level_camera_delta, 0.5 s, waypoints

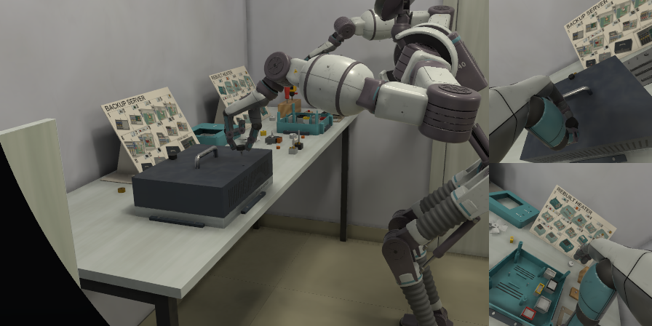R 338 311 2396, 0 100 0, -92 0 39, 119, tips 21 -28 143, 30 144 145, 6 145 145. L -23 370 1412, -5 100 1, 99 5 -15, 9, tips 22 -38 153, 23 -81 154, 9 -55 79. Base. Camera 1325, -1 29 96, 100 4 0

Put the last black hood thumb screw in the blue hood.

R500500500500500499500t500500500m500499501 L506515482499499499491t501491498i501509498m500500500 B500500500
